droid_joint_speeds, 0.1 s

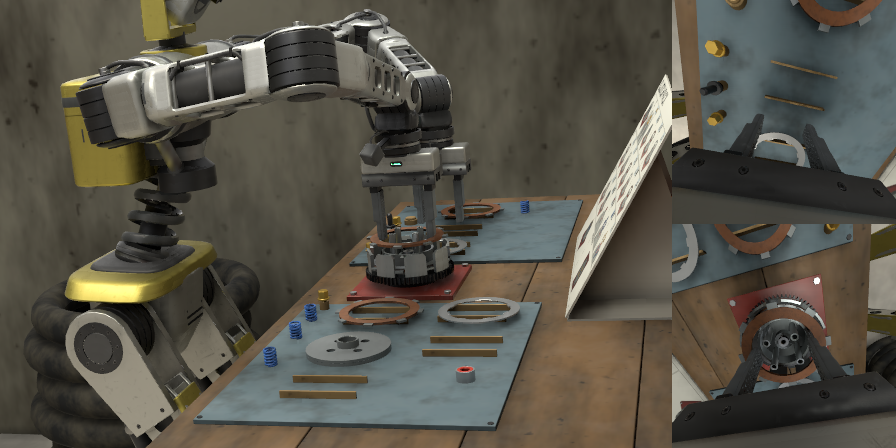R joints 100 13 -106 101 -83 74 -4, 381 7 80, 0 0 -100, -100 0 0, 64. L joints 102 59 -118 118 -93 72 -32, 379 250 45, 0 0 -100, 100 1 0, 55. Torso joints 390. Base. Camera 801 -1585 471, -31 93 -22, 95 29 -10

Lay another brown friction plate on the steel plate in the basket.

[-0.03, 0.02, -0.03, 0.03, -0.05, -0.04, -0.07, 0.37, 0.00, 0.00, 0.00, 0.00, 0.00, 0.00, 0.00, 0.50, 0.000, 0.000, 0.000, 0.00]
